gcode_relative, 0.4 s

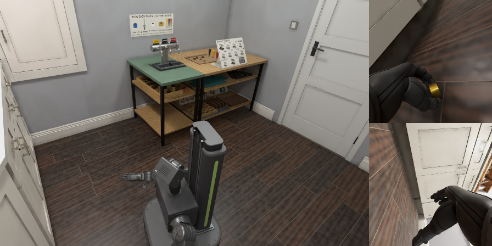R 279 -506 189, 45 -65 -61, 87 16 47, 81, tips 13 -10 103, 18 89 104, 3 90 105, -11 90 102, -24 88 86. L 543 248 29, -1 -1 -100, -82 57 0, 31, tips 13 -17 104, 20 -60 105, 6 -60 105, -8 -36 47, -18 -35 42. Base. Camera 323 738 1515, -32 -77 -55, -93 35 5

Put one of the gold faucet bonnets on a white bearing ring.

T2 G91 G1 X-0.6 Y-1.4 Z-1.9 A13.3 B-9.1 C-1.4 S15.7
